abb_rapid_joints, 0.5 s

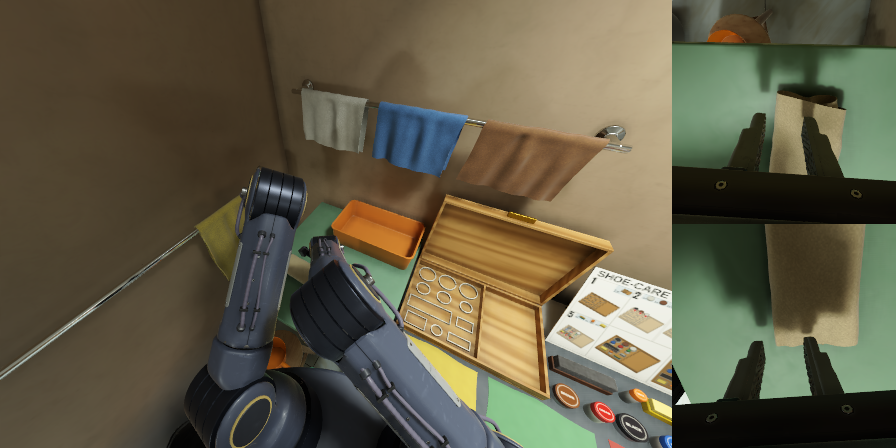R joints -70 73 -42 84 36 52 -50, 400 147 51, 0 0 -100, 95 -31 0, 34. L joints -17 52 -57 94 -147 -47 26, 475 363 52, 0 0 -100, 95 -31 0, 32. Torso joints 580. Base. Head 15 45. Camera 51 23 736, 68 18 -71, 26 -97 0
T_ROB_R: MoveAbsJ [-70.4,73.4,-42.1,84.1,35.6,51.8,-50.4], vmax, fine, tool0;
T_ROB_R: g_MoveTo 34.0;
T_ROB_L: MoveAbsJ [-16.9,52.4,-57.5,94.0,-146.6,-46.6,26.0], vmax, fine, tool0;
T_ROB_L: g_MoveTo 31.8;
Set_torso [580.2];
Set_base [0.0,0.0,0.0];
Set_head [14.9,45.1];

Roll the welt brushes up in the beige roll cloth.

T_ROB_R: MoveAbsJ [-70.2,73.1,-42.2,84.2,35.5,51.9,-50.6], vmax, fine, tool0;
T_ROB_L: MoveAbsJ [-16.7,52.5,-57.2,94.0,-146.4,-46.3,25.9], vmax, fine, tool0;
Set_base [-0.2,0.0,0.0];
Set_head [15.1,45.0];
